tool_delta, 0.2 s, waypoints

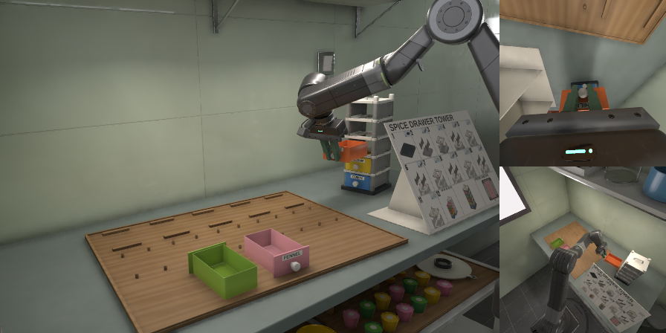R 241 257 1161, 31 89 33, -73 0 68, 17. Base. Camera 410, -1 24 97, 100 3 0

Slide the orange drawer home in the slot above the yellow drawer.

R497501502500500500484 B500500500
